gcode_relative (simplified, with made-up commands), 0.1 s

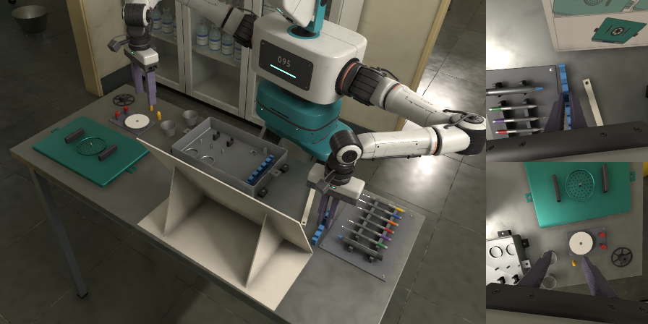R 456 -294 986, 0 0 -100, -12 -99 0, 70. L 369 363 869, 0 0 -100, 26 -97 0, 11. Base. Camera 1078 686 1714, -56 -50 -66, -70 72 5

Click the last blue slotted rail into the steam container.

T2 G91 G1 X-0.4 Y-0.6 Z4.4 A0.0 B0.0 C0.0 S0.0
